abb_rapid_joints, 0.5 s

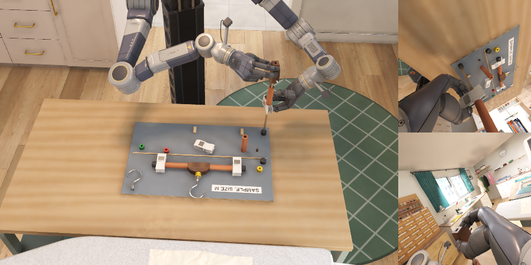R joints 27 66 -80 109 2 -46 127, 531 71 343, 32 90 -29, 93 -23 29, 30, tips 16 23 124, 24 66 125, 7 70 125, -10 43 56, -22 42 51. L joints 44 52 -57 70 96 -97 95, 501 92 158, -20 -98 -2, -4 -1 100, 24, tips 15 -27 124, 24 -65 125, 6 -66 125, -10 -43 56, -22 -41 51. Torso joints 588. Base. Camera 1444 -514 1266, -61 22 -76, 34 94 0
T_ROB_R: MoveAbsJ [27.2,65.9,-79.8,109.3,2.4,-45.7,127.0], vmax, fine, tool0;
T_ROB_R: g_MoveTo 30.0;
T_ROB_R: Set_thumb [15.9,23.1,124.2];
T_ROB_R: Set_index [24.4,66.2,124.7];
T_ROB_R: Set_middle [6.9,70.0,125.1];
T_ROB_R: Set_ring [-10.1,43.1,55.8];
T_ROB_R: Set_little [-21.9,42.1,50.6];
T_ROB_L: MoveAbsJ [43.6,52.1,-56.9,69.6,95.9,-96.8,95.4], vmax, fine, tool0;
T_ROB_L: g_MoveTo 23.6;
T_ROB_L: Set_thumb [14.9,-26.7,124.0];
T_ROB_L: Set_index [23.5,-65.1,125.1];
T_ROB_L: Set_middle [6.5,-65.5,124.9];
T_ROB_L: Set_ring [-9.7,-43.0,56.2];
T_ROB_L: Set_little [-21.8,-41.5,50.7];
Set_torso [588.4];
Set_base [0.0,0.0,0.0];

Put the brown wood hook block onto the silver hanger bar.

T_ROB_R: MoveAbsJ [30.3,53.3,-84.9,106.2,-10.3,-38.3,127.3], vmax, fine, tool0;
T_ROB_R: g_MoveTo 15.3;
T_ROB_R: Set_thumb [17.9,50.0,115.2];
T_ROB_R: Set_index [22.2,55.2,121.6];
T_ROB_R: Set_middle [6.0,55.7,119.9];
T_ROB_R: Set_ring [-10.2,42.8,55.8];
T_ROB_R: Set_little [-21.4,41.7,50.8];
T_ROB_L: MoveAbsJ [43.4,48.4,-60.6,66.3,90.3,-92.4,90.0], vmax, fine, tool0;
T_ROB_L: g_MoveTo 9.1;
T_ROB_L: Set_thumb [16.1,-47.7,117.5];
T_ROB_L: Set_index [22.3,-55.0,121.9];
T_ROB_L: Set_middle [5.7,-54.9,120.4];
T_ROB_L: Set_ring [-9.8,-43.2,56.1];
T_ROB_L: Set_little [-21.2,-41.0,51.5];
Set_base [0.1,0.1,0.0];
